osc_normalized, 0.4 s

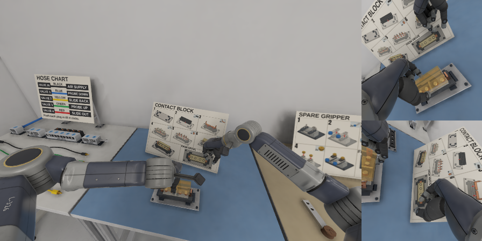R 560 -150 102, 0 0 -100, 71 71 0, 8, tips 15 30 125, 15 63 126, 7 44 74, -10 40 66, -21 39 59. L 456 7 85, 0 0 -100, -98 21 0, 26, tips 15 -18 124, 15 -72 125, 6 -45 63, -10 -43 56, -22 -42 51. Base. Camera 124 -3 577, 86 -2 -52, -3 -100 0

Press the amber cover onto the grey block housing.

[0.000, 0.000, 0.000, 0.000, 0.000, 0.000, 0.83, 0.000, 0.000, 0.000, 0.000, 0.000, 0.000, 0.000, 0.000, 0.000, 0.000, 0.000, 0.000, 0.000, 0.000, 0.000, 0.006, 0.001, -0.048, -0.028, 0.016, 0.000, 0.78, 0.000, 0.000, 0.000, 0.000, 0.000, 0.000, 0.000, 0.000, 0.000, 0.000, 0.000, 0.000, 0.000, 0.000, 0.000, 0.000, 0.000, 0.000]
